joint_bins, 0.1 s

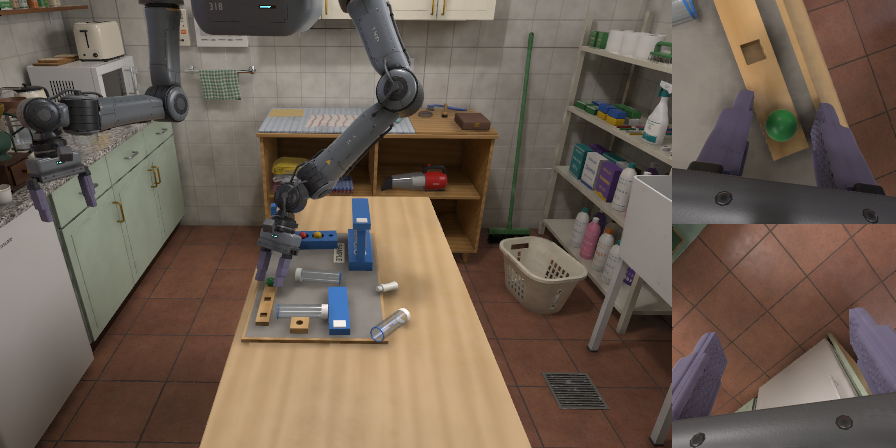R joints 7 -3 9 96 24 -100 77, 475 -299 244, 8 12 -99, 94 -34 4, 94. L joints 30 33 -102 82 9 -40 -103, 364 123 41, 48 -16 -86, -32 -95 0, 46. Torso joints 713. Base. Camera 1289 480 687, -88 -18 -45, -20 98 0

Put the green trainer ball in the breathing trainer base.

128 128 128 128 128 128 128 255 128 128 128 128 128 128 128 50 128 128 128 128
